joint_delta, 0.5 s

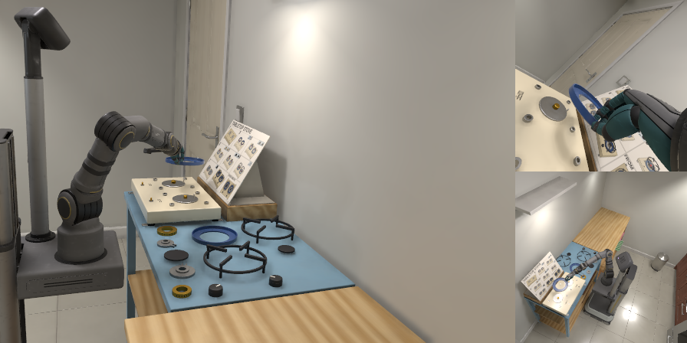R joints -124 -29 -78 118 -34 5 4, 419 328 195, 26 41 -88, 48 73 48, 0, tips 13 35 102, 18 46 105, 4 47 104. Torso joints 488. Base. Camera 45 -1389 605, 37 90 -24, 93 -36 7

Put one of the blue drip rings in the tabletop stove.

R186343244425420427397500t502513494i499488495m500493496 B500500500
